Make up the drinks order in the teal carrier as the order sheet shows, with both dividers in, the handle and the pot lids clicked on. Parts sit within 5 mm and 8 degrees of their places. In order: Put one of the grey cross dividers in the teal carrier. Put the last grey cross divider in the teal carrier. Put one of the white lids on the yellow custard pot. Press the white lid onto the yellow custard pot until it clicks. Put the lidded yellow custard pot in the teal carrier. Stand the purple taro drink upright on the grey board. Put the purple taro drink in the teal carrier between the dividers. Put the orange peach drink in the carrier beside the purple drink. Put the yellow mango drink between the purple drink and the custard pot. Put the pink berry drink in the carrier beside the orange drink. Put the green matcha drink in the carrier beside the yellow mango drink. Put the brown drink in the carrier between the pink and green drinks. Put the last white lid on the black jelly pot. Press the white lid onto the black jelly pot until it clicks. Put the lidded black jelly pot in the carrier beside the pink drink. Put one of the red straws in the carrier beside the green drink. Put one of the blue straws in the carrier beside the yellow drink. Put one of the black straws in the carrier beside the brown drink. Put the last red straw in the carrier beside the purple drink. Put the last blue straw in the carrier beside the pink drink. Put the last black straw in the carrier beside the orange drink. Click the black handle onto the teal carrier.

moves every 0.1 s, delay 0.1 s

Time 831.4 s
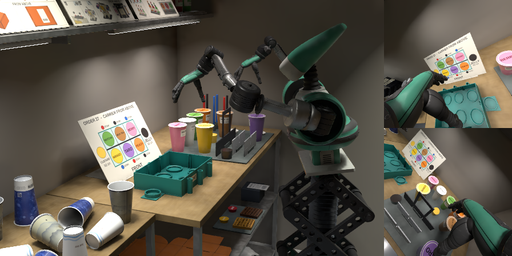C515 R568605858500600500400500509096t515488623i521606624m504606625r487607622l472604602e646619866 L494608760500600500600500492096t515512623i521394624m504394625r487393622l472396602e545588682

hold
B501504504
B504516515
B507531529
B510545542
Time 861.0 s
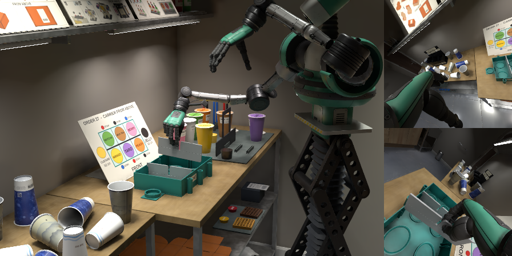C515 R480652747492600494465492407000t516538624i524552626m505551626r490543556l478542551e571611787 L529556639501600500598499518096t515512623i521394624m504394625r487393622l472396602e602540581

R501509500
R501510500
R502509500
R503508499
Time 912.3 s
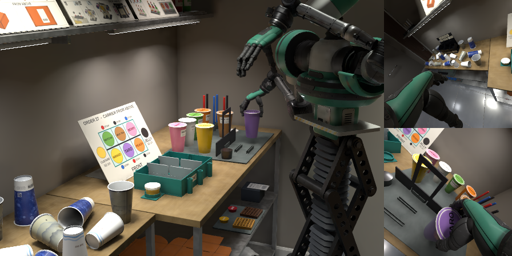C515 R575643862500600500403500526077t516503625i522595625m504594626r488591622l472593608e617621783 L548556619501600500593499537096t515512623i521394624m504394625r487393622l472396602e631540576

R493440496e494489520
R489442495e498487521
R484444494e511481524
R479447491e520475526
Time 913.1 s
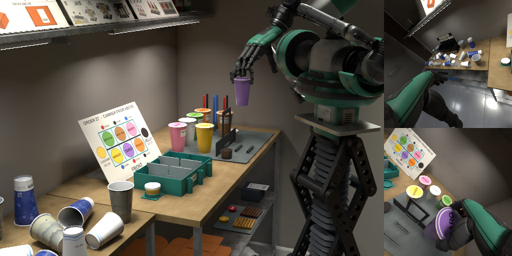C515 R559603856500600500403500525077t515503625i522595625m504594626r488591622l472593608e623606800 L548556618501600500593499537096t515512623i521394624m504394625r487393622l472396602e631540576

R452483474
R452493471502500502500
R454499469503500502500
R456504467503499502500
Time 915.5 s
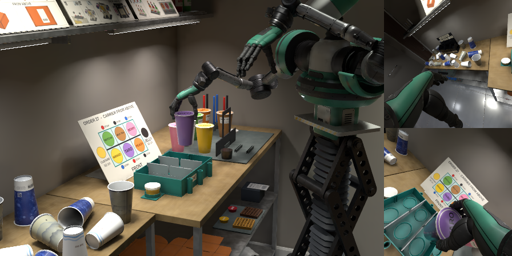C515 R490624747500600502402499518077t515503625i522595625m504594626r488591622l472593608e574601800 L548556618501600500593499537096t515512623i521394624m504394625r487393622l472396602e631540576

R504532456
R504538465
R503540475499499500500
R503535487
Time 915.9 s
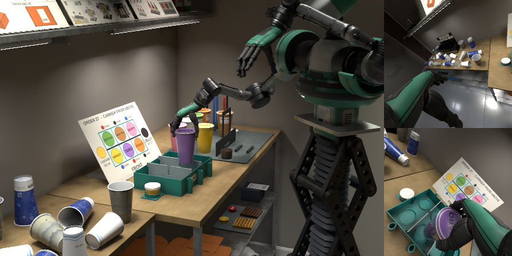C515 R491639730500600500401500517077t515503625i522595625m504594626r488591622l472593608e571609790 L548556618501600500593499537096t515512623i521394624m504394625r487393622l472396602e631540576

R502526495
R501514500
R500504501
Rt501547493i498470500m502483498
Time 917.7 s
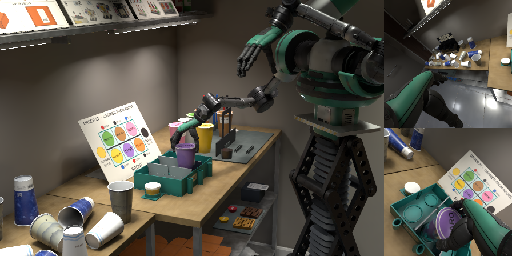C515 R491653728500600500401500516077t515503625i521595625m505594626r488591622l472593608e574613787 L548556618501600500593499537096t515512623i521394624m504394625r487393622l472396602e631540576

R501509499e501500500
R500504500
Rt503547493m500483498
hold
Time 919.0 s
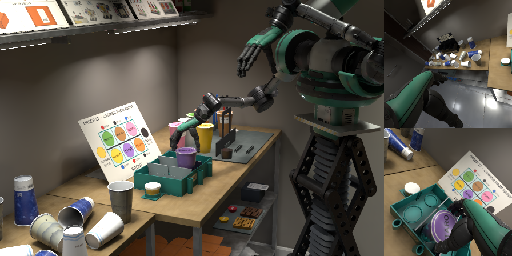C515 R491650728500600500401500516086t516497625i521598625m504598626r488595622l472594607e574612787 L548556618501600500593499537096t515512623i521394624m504394625r487393622l472396602e631540576

R500486501t500486496i500512496m500513497r500515497l500513493
R500495500t500490496i500508497m500508497r500511497
hold
hold
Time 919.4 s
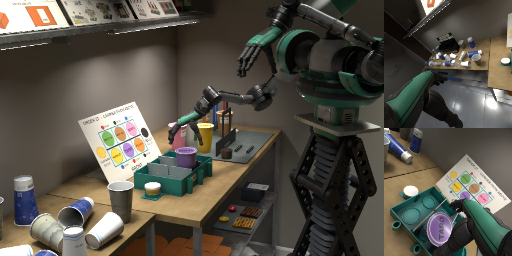C515 R491645729500600500401500516096t515484621i521611622m504611623r487611619l472608600e572611788 L548556618501600500593499537096t515512623i521394624m504394625r487393622l472396602e631540576

Rl500501499
hold
B498499502
B492494507
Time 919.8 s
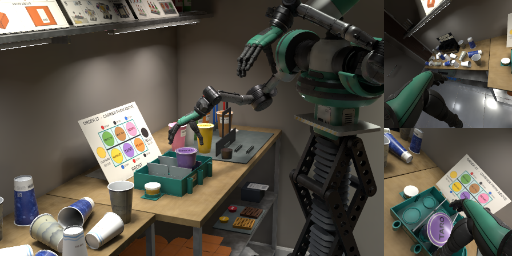C515 R491645728500600500401500516096t515483620i521611622m504611623r487612619l472609599e572611788 L548556618501600500593499538096t515512623i521394624m504394625r487393622l472396602e632540577

B484487515
B477480522
B471475527
B467471531
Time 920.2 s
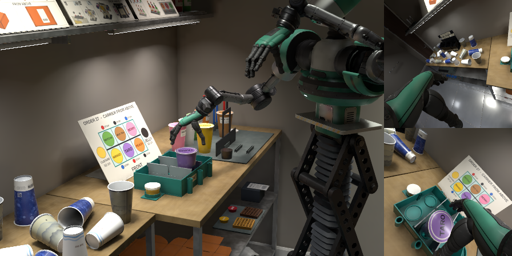C515 R495645730500600500401500510096t515483620i521611622m504611623r487612619l472609599e573611795 L558557623501600500590499543096t515512623i521394624m504394625r487393622l472396602e644540587

B465470533
B466471533
B469473530
B474477525
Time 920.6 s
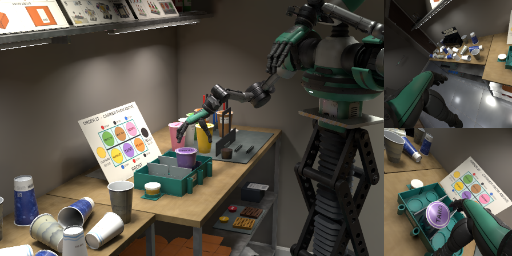C515 R501645735500600499400500501096t515483620i521611622m504611623r487612619l472609599e572611806 L574556635501600500586500551096t515512623i521394624m504394625r487393622l472396602e663540606

B481484518
B489491511
hold
hold
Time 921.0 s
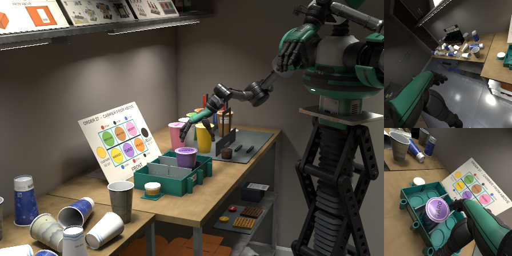C515 R503645737500600499400500497096t515483620i521611622m504611623r487612619l472609599e572611810 L580556640501600500584500554096t515512623i521394624m504394625r487393622l472396602e669540614

hold
hold
hold
hold
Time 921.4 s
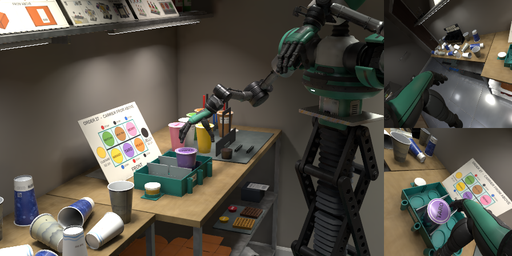C515 R503645736500600500400500498096t515483620i521611622m504611623r487612619l472609599e572611810 L579557638501600500584499554096t515512623i521394624m504394625r487393622l472396602e669540613

hold
hold
hold
R496492505500501500500
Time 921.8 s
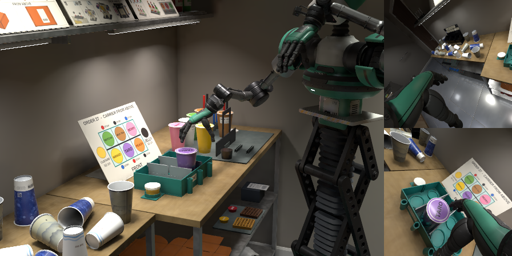C515 R503645737500600500400500498096t515483620i521611622m504611623r487612619l472609599e572611810 L580556639501600500584499554096t515512623i521394624m504394625r487393622l472396602e669540614

R491484514500502500500
R481482530500504499500
R473486544500507498500
R468490554500508498500
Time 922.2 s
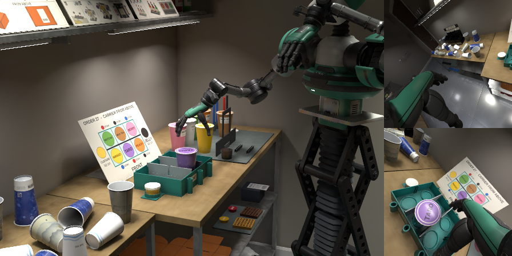C515 R496639748501600500400501504096t515483620i521611622m504611623r487612619l472609599e570607815 L580556639501600500584499554096t515512623i521394624m504394625r487393622l472396602e669540613

R468492557500508497500
R470493559500508496500
R472494560499509495500
R475496561499508494500
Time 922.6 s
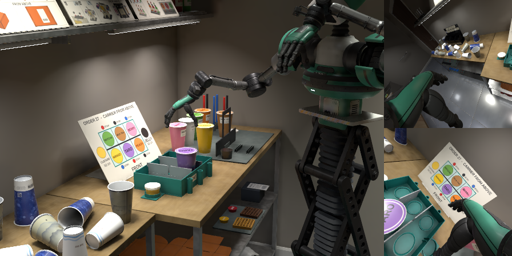C515 R483636772507600498401508515096t515483620i521611622m504611623r487612619l472609599e571601822 L580556639501600500584499554096t515512623i521394624m504394625r487393622l472396602e669540613

R478497562499508494500e498484513
R482497564499508495500
R485498565499507495500
R489498565500507496500
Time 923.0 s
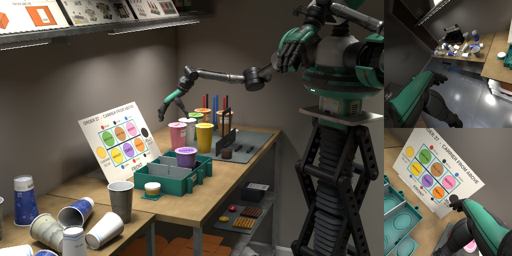C515 R476636796515599495404515525096t515483620i521611622m504611623r487612619l472609599e570597826 L580556639501600500584499554096t515512623i521394624m504394625r487393622l472396602e669540613

R493498565500507497500
R498499566500507498500
R502500566500506500500
R506500565501506502500
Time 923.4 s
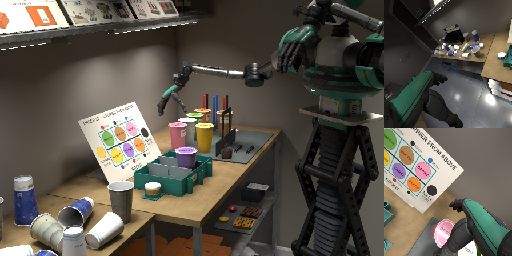C515 R474635823519598492408520534096t515483620i521611622m504611623r487612619l472609599e571593830 L580556639501600500584499554096t515512623i521394624m504394625r487393622l472396602e669540613

R510500565502505503500
R514500564503505504500
R518501562503505505500
R522501561504504505500
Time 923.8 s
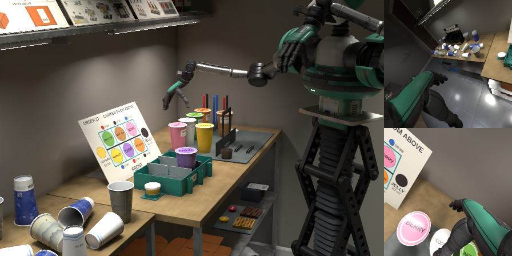C515 R479636850513599493410515541096t515483620i521611622m504611623r487612619l472609599e577592833 L580556639501600500584499554096t515512623i521394624m504394625r487393622l472396602e669540613

R525502561504504505500
R528503559503503506500e522504507
R531504558503503505500e521503507
R533504556503503504500e519502506
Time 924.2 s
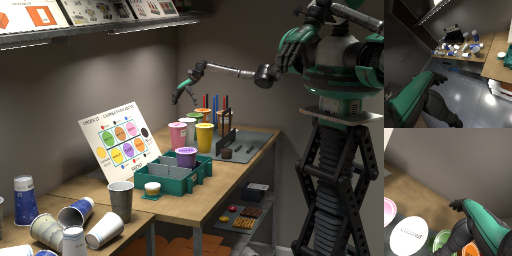C515 R491637879504600496411505546096t515483620i521611622m504611623r487612619l472609599e588595837 L580556639501600500584499554096t515512623i521394624m504394625r487393622l472396602e669540613

R535506554503502503500
R534508550502502503500
R531509544
R525511533501501501500
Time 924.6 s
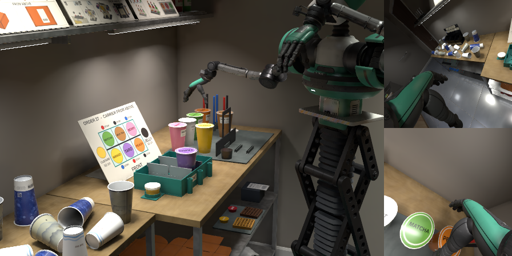C515 R504639898500600498413501548096t515483620i521611622m504611623r487612619l472609599e592595838 L580556639501600500584499554096t515512623i521394624m504394625r487393622l472396602e669540613

R517512522
R509515511
R503516504
R500511500
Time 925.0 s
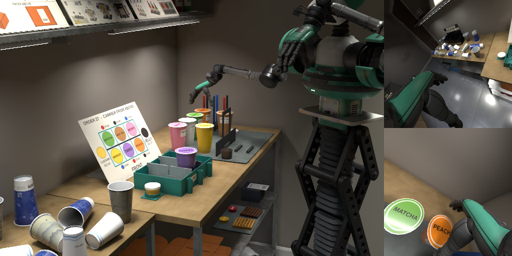C515 R510646906500600499413500549096t515483620i521611622m504611623r487612619l472609599e593595839 L580556639501600500584499554096t515512623i521394624m504394625r487393622l472396602e669540613

R500505500
hold
hold
hold
R503510500501501500500t500505503i500492504m500495503r500494503l500495504
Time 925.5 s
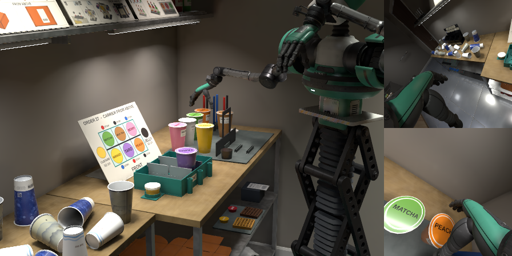C515 R510647906500600499413500549096t515483620i521611622m504611623r487612619l472609599e592595838 L580556639501600500584499554096t515512623i521394624m504394625r487393622l472396602e669540613

R505520500t500510504i500487504m500489503r500488503l500491506
R504524500t500511503i500487503m500488502r500488502l500491506
R501520501t500510502i500492501m500488501r500489500l500492504
R501513501i500491500m500488500r500488500l500492504
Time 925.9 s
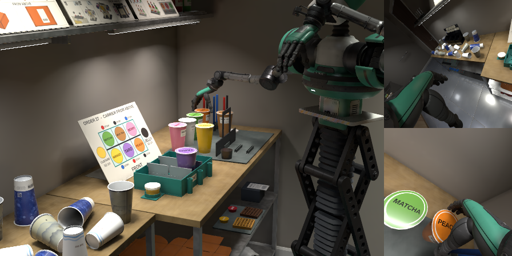C515 R512654906500600500413500550093t515492624i521599626m504601625r488601622l472601604e592597837 L580556639501600500584499554096t515512623i521394624m504394625r487393622l472396602e669540613

Rt500498500i500501500m500489500r500488500l500493503
Rt500498500i499497501m500500499r500497500l500498501
R501501500t500522502i499487502m500497500l500499501
Rt502545499i499475500m500492499
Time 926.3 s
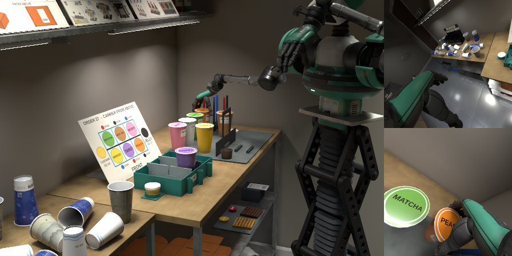C515 R512657906500600500413500549088t515491624i521596626m504593626r488589622l472593608e591597837 L580556639501600500584499554096t515512623i521394624m504394625r487393622l472396602e669540613

Rt502549496i499472499m500488499
Rt502545496i499470498m501481498r500499500
Rt501548496i499466496m501478497r500493500l500496501
Rr500492500l500495501
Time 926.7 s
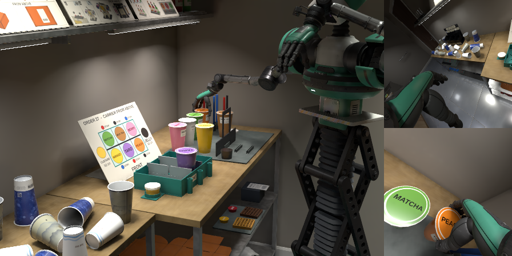C515 R512657906500600500413500549077t516502625i522593625m503594625r487591621l472591609e591597837 L580556639501600500584499554096t515512623i521394624m504394625r487393622l472396602e669540613

Rt501549496i498469497l500497500
R500499500
R500490500r501494500l500505499
R500478500500500500500
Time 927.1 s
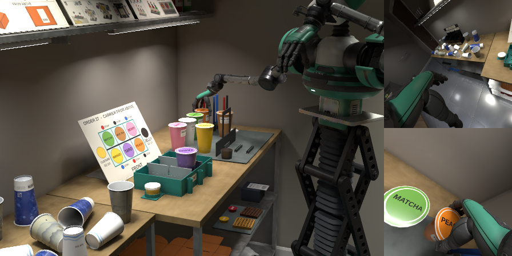C515 R512657906500600500413500550078t516499625i522591625m503592625r487589622l473583611e592597837 L580556639501600500584499554096t515512623i521394624m504394625r487393622l472396602e669540613

R499459499
R500445497
R501439495
R502439493500499500500
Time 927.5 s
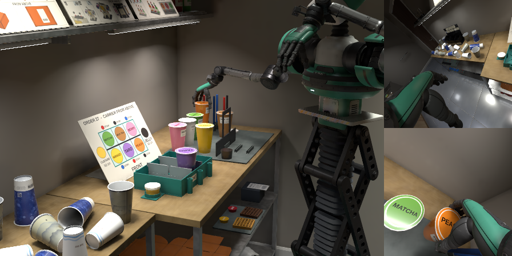C515 R512640906500600500413500550078t516499625i522591625m503592625r487589622l473587610e596595840 L579556639501600500584499554096t515512623i521394624m504394625r487393622l472396602e669540613

R502441489500498500500e508487509
R502444484500497500500e508489507
R504454472500496500500e513497503
R506466460500494501500t500551495
